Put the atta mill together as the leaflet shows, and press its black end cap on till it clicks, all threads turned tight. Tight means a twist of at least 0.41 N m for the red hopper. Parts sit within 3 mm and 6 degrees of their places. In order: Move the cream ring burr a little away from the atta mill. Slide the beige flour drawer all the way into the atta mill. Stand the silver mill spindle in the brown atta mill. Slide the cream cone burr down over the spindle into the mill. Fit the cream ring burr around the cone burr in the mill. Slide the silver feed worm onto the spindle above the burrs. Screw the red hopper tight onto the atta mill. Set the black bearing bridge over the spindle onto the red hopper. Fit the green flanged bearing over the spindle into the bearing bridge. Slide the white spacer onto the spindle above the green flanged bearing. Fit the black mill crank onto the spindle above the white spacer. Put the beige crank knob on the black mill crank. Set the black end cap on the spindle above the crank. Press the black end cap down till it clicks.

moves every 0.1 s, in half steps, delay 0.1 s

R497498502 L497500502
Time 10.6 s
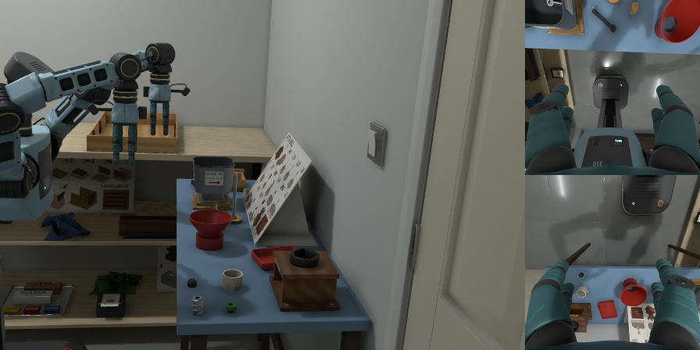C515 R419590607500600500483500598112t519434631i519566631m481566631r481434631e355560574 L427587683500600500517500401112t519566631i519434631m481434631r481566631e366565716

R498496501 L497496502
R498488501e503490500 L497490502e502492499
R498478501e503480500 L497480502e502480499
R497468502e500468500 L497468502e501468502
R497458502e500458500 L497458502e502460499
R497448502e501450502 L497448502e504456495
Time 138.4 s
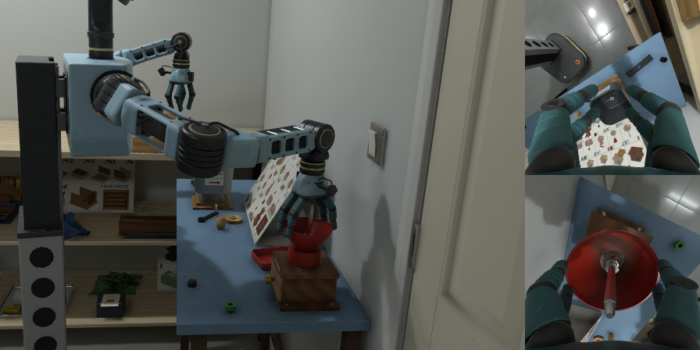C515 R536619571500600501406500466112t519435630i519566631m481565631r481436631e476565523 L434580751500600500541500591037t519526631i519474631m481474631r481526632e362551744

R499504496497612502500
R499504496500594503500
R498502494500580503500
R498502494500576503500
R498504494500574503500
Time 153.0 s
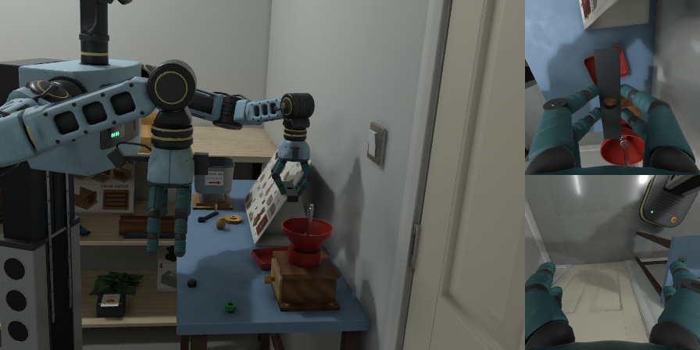C515 R469581449500600500494500600112t519421623i519579623m481579623r481421623e397553453 L528609609501600500600499499023t519516632i519476631m481478631r481518630e483571670

hold
hold
hold
hold
hold
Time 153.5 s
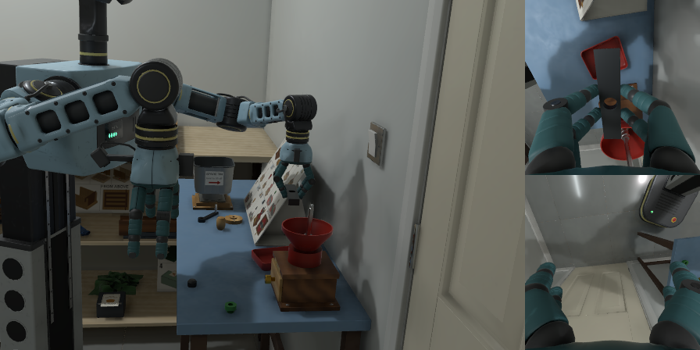C515 R467580448500600500495500600112t519421623i519579623m481579623r481421623e395553452 L529609607500600500600500498023t519516632i519476631m481478631r481518630e484571668

hold
hold
hold
hold
L498470501500498500500e507478500
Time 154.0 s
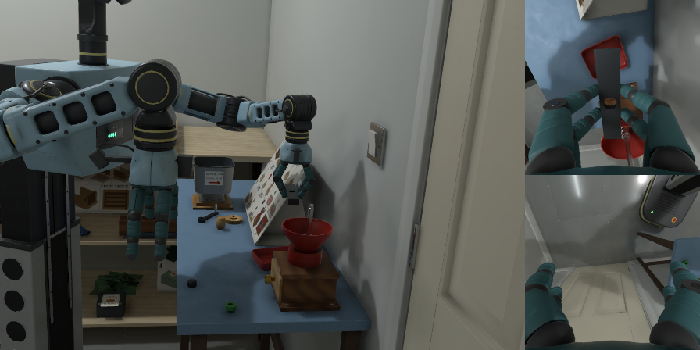C515 R467580448500600500496500600112t519421623i519579623m481579623r481421623e395553452 L529609607501600500600499497023t519516632i519476631m481478631r481518630e484571668

L499442496500496500500e516454495
L506428468500494500500e527438479
L514434439500494500500e539438448
L521450411500494500500e544442422
L525464398500492500500e538458408
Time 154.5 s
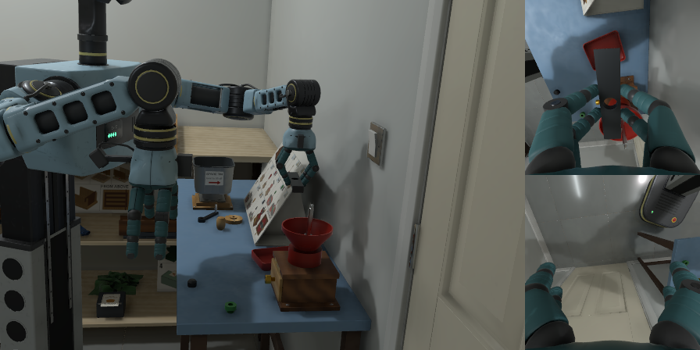C515 R467580448500600500496500600112t519421623i519579623m481579623r481421623e395553452 L531597598500600500600500501023t519516632i519476631m481478631r481518630e490559661

L526478392500492500500e533470395
L525484391499492498500
L525492393499494498500
L521500401499494498500
L515518431
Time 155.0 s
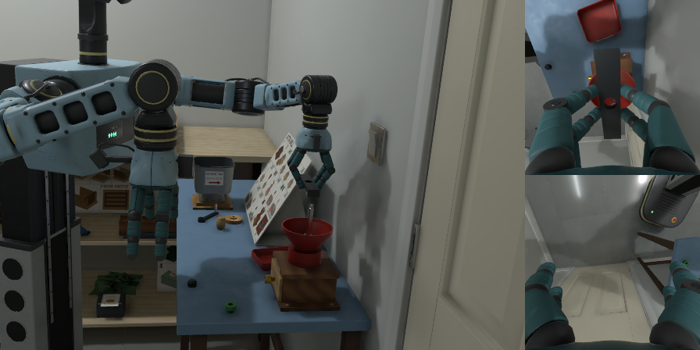C515 R467580447500600500496500600112t519421623i519579623m481579623r481421623e395553452 L537594574500600501600500507023t519516632i519476631m481478631r481518630e496554637

L507534462499496498500
L502532489
L498518501
hold
hold
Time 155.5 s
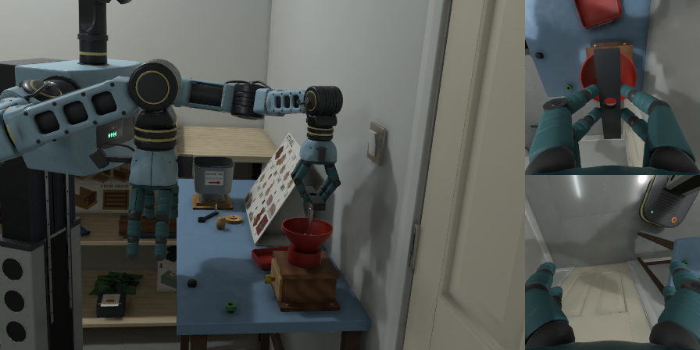C515 R467580448500600500496500600112t519421623i519579623m481579623r481421623e395553452 L538599569500600500600500508023t519516632i519476631m481478631r481518630e495556632

hold
L499504498
L499508498
L500514500
L498516501
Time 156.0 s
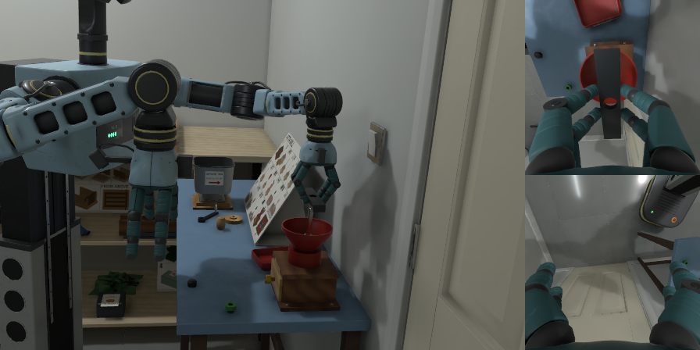C515 R467580447500600500496500600112t519421623i519579623m481579623r481421623e395553452 L538600569500600500600500508023t519516632i519476631m481478631r481518630e495556632

L493518508
L487516512
L488518514
L493522510
L496530505
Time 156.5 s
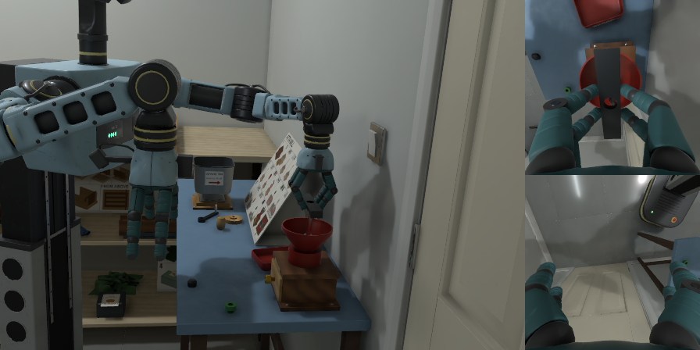C515 R467580448500600500496500600112t519421623i519579623m481579623r481421623e395553452 L537605570500600500600500508023t519516632i519476631m481478631r481518630e495559634

L497536502
L497542502
L497544502
L498538504
L498526504
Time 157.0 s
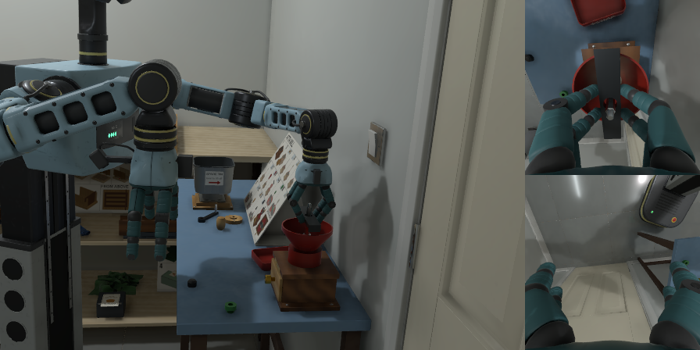C515 R467580447500600500496500600112t519421623i519579623m481579623r481421623e395553452 L537614570500600500600500508023t519516632i519476631m481478631r481518630e495562634

L498518504500500500500
L498514504
hold
hold
hold
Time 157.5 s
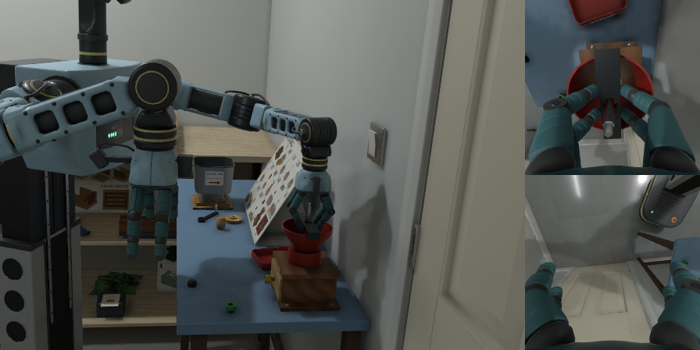C515 R467580447500600500496500600112t519421623i519579623m481579623r481421623e395553452 L537617570500600500600500508023t519516632i519476631m481478631r481518630e494564634

Lt500495499i500506499m500505499r500496499
L498498504t500499500i500499500m500499500r500499500
L498484504t500502500i500498500m500498500r500502500
L498464504t500504500i500496500m500496500r500504500
L498434501t500515499i500490500m500490500r500511500
L493412500i500490500m500490500r500511500
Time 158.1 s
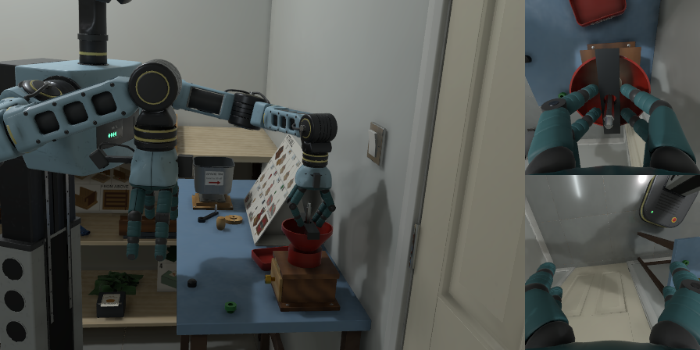C515 R467580448500600500496500600112t519421623i519579623m481579623r481421623e395553452 L537611570500600500600500508034t519522632i519472631m481473631r481523631e495561635

L474412495t500509499i500496500m500495500r500507500
L448428487t500502499i500502500m500501500
L420470480m500502500
L402512474
L395548471
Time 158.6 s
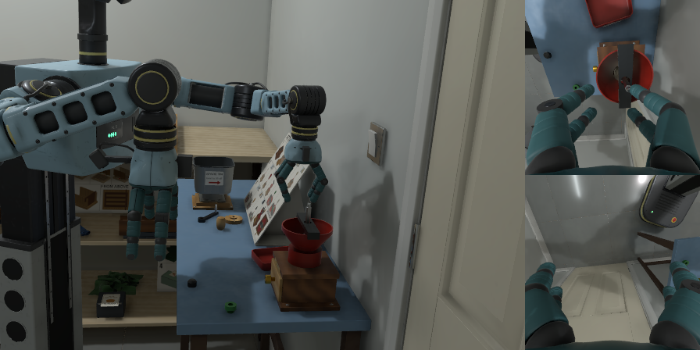C515 R467580447500600500496500600112t519421623i519579623m481579623r481421623e395553452 L525600567501600500600499508045t519530631i519469631m481470631r481530631e495558636

L395564471
L400572471
L404578470
L410584468
L419592469498502501500
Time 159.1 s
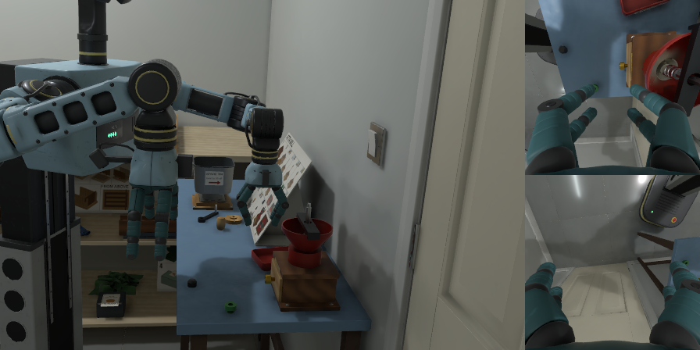C515 R467580448500600500496500600112t519421623i519579623m481579623r481421623e395553452 L504616559501600501600499508045t519530631i519469631m481470631r481530631e494567635

L433600468
L447606470
L463608471
L472606473
L481594479
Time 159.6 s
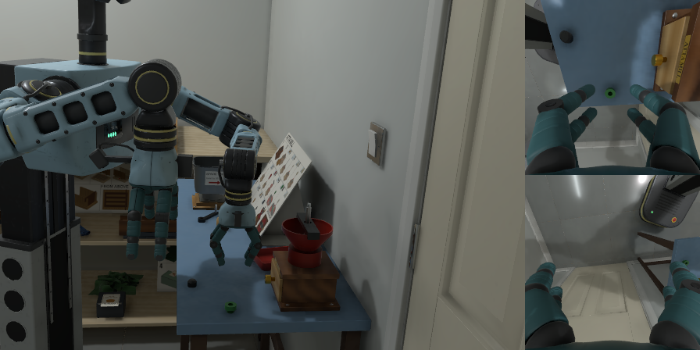C515 R467580448500600500496500600112t519421623i519579623m481579623r481421623e395553452 L493639552500600501600500508045t519530631i519469631m481470631r481530631e489578628

L488576487
L494546495
hold
L500504503
hold
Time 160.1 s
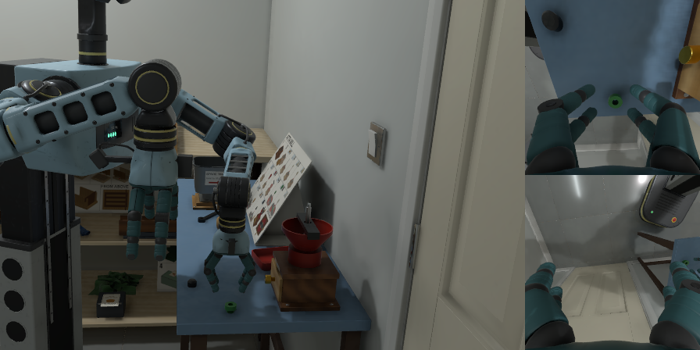C515 R467580448500600500496500600112t519421623i519579623m481579623r481421623e395553452 L492649550500600500600500508045t519530631i519469631m481470631r481530631e487582626

hold
hold
L503512498
L507526492
L507538492
L503542498
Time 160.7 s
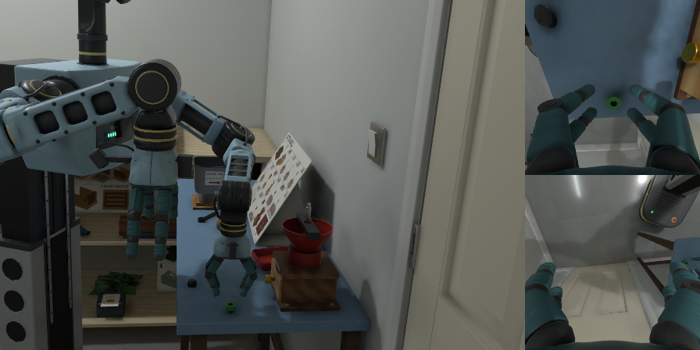C515 R467580448500600500496500600112t519421623i519579623m481579623r481421623e395553452 L493653549500600500600500508045t519530631i519469631m481470631r481530631e486583624

L501538502
L500528503
L498516501
hold
hold
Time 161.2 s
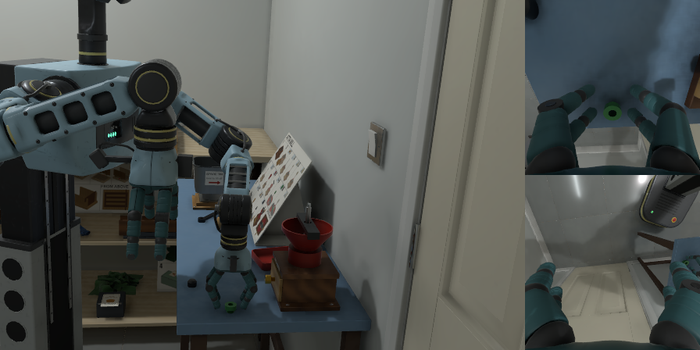C515 R467580448500600500496500600112t519421623i519579623m481579623r481421623e395553452 L493659548500600500600500507045t519530631i519469631m481470631r481530631e485585623

hold
Lm500507500r500494501
Lm500505501
Lm500509499r500491499
Lm500509498r500491498
Lm500510498r500491498
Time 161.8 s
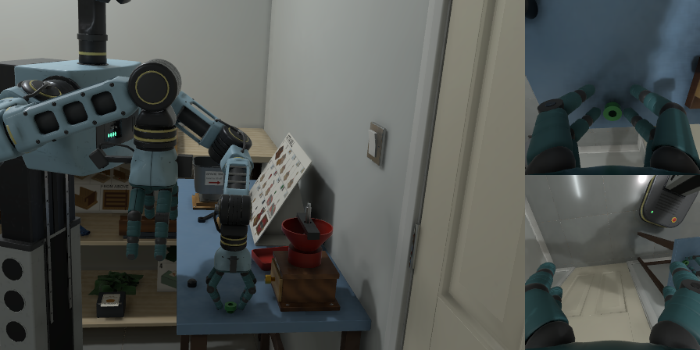C515 R467580448500600500496500600112t519421623i519579623m481579623r481421623e395553452 L493659548500600500600500508045t519530631i519469631m481478631r481521630e485585623

Lm500508498r500492498
Lm500508498r500492498
Lm500509498r500492498
hold
hold
L498476504
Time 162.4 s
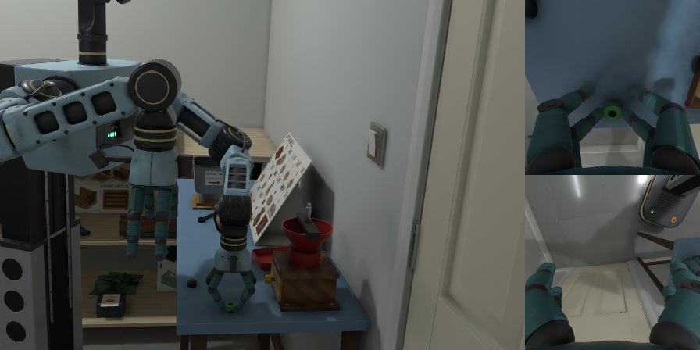C515 R467580448500600500496500600112t519421623i519579623m481579623r481421623e395553452 L493659548500600500600500508045t519530631i519469631m481481630r481519630e485585623

L498450504
L500416503
L498396501
L498380501
L498374501503502500500
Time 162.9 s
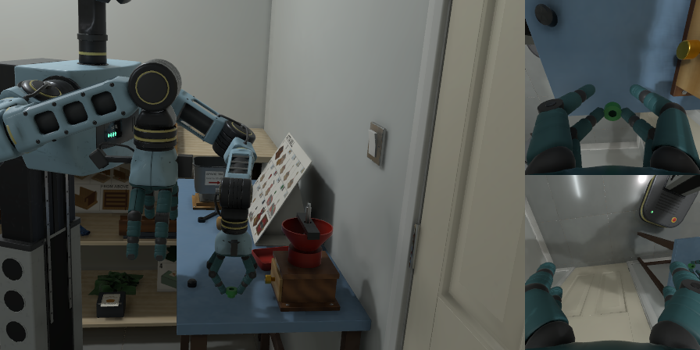C515 R467580448500600500496500600112t519421623i519579623m481579623r481421623e395553452 L493644549500600500600500508045t519530631i519469631m481481631r481519630e489579625

L504372505
L512372509
L525376516
L539382525
L557394535
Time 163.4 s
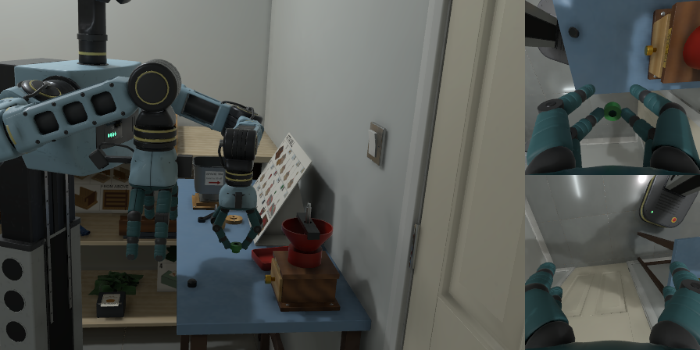C515 R467580447500600500496500600112t519421623i519579623m481579623r481421623e395553452 L496617550500600501600499507045t519530631i519469631m481481631r481519630e493568627

L573408543501500502500e517434525
L587424549e513438528
L597438555501500502500
L602450558
L603458560
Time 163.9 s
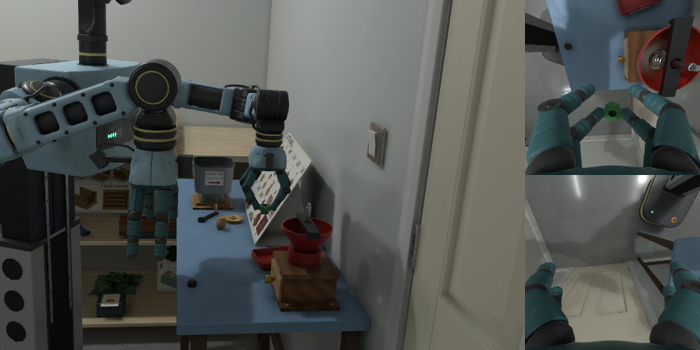C515 R467580448500600500496500600112t519421623i519579623m481579623r481421623e395553452 L514599560499600501600501507045t519530631i519469631m481481631r481519630e495556633

L604464561
L598472559502502499500
L575496546
L547516529
L521522514
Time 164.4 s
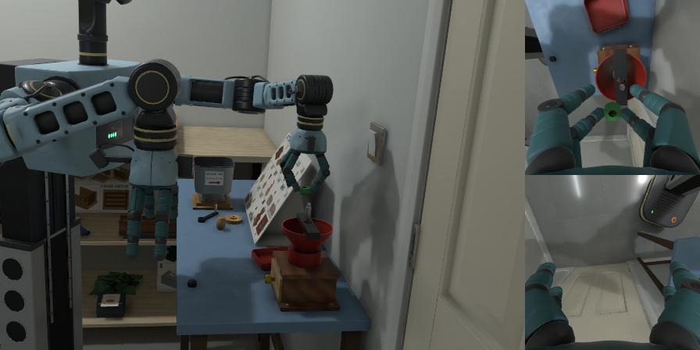C515 R467580448500600500496500600112t519421623i519579623m481579623r481421623e395553452 L534593571498600502600502506045t519530631i519469631m481481631r481519630e496553635

hold
hold
L498500504
hold
hold
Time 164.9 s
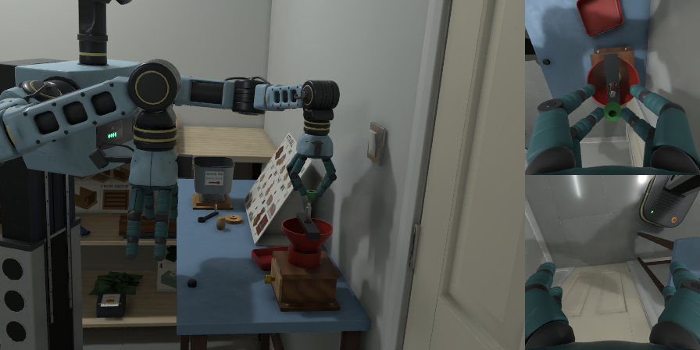C515 R467580448500600500496500600112t519421623i519579623m481579623r481421623e395553452 L536596572499600502600501506045t519530631i519469631m481481631r481519630e496553635

hold
L497510512
L495520519
L495524519
L497524512
L499522506
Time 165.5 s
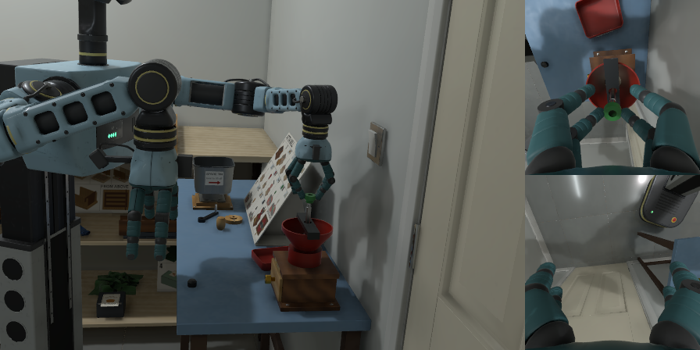C515 R467580448500600500496500600112t519421623i519579623m481579623r481421623e395553452 L536600575499600502600501506045t519530631i519469631m481481631r481519630e495555638

L500522503
L500524503
L500528503
L498532504
L497534502
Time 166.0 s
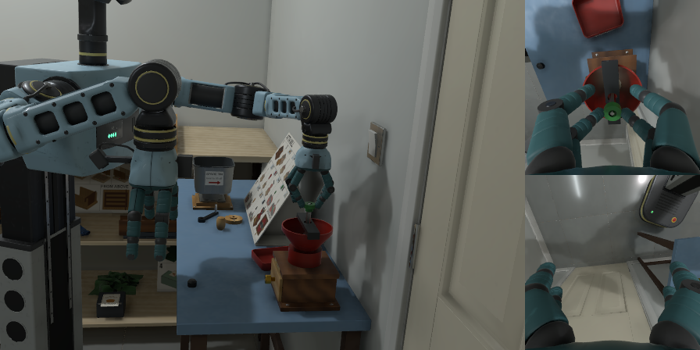C515 R467580447500600500496500600112t519421623i519579623m481579623r481421623e395553452 L536606575499600502600501506045t519530631i519469631m481481631r481519630e495558638

L497530502
L497524502
L500520503
L500516503
L498514504
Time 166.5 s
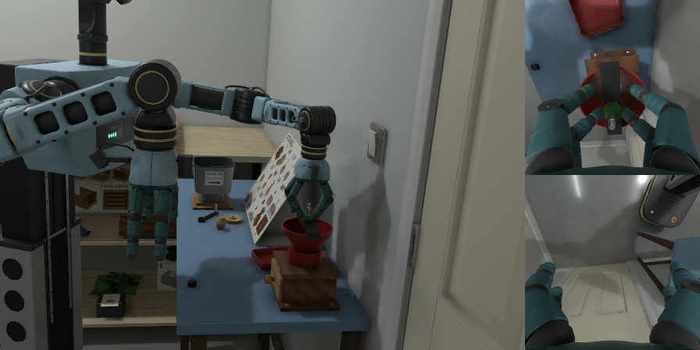C515 R467580447500600500496500600112t519421623i519579623m481579623r481421623e395553452 L536611575499600502600501506045t519530631i519469631m481481631r481519630e495560639

L495512504
L496508505
hold
hold
hold
Lm500506498r500494498
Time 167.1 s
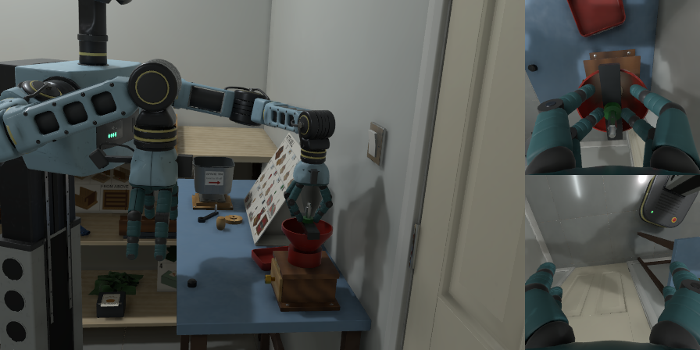C515 R467580448500600500496500600112t519421623i519579623m481579623r481421623e395553452 L536613575499600502600501506045t519530631i519469631m481481631r481520630e495561639

Lm500502500r500498500
L497496502t500501500i500499500m500499500r500501500
L497480502t500499500i500501500m500498500r500502500
L496462508500502500500
L492454536503508500500
L485458569506516501500t500499500m500498500r500503500
L477470603507520500500i500501500m500492500r500507500
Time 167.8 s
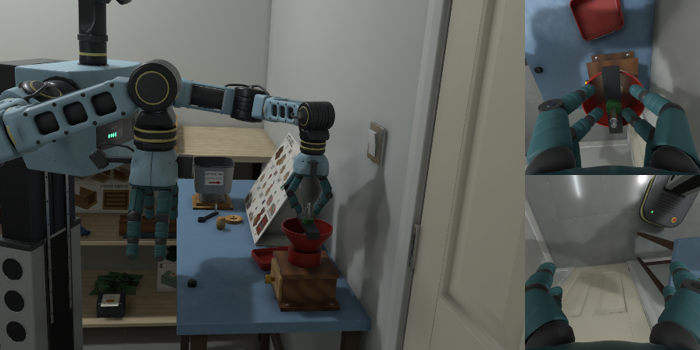C515 R467581447500600500496500600112t519421623i519579623m481579623r481421623e395553452 L535606580499600504600501502043t519530631i519470631m481479631r481522631e495558644

L473480621510524500500
L472488632510524500500
L470492633510524500500
L469496634510524500500
L469496634512524499500
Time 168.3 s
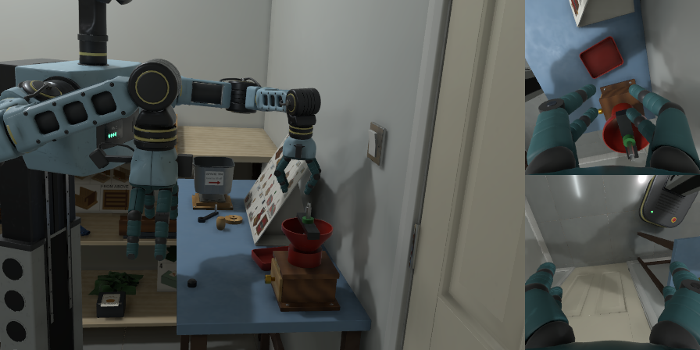C515 R467580448500600500496500600112t519421623i519579623m481579623r481421623e395553452 L529603607502599510599499484042t519529631i519471631m481471631r481528631e487557667

L469496631512524499500
L471496627510524500500
L473496611510520500500
L479498589507516500500
L485498554
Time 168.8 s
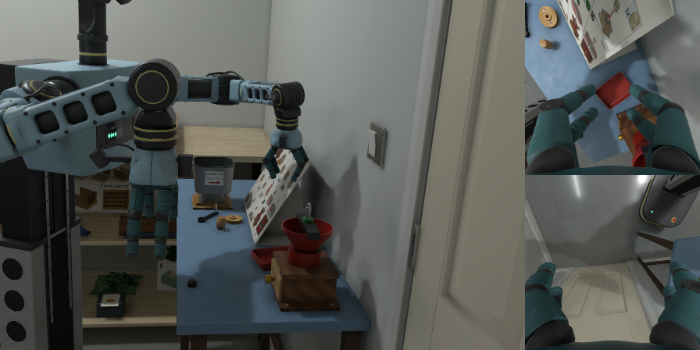C515 R467580448500600500496500600112t519421623i519579623m481579623r481421623e395553452 L523603633506599516595500468042t519529631i519471631m481471631r481528631e474555685

L494500525503504500500
hold
hold
hold
B500501500
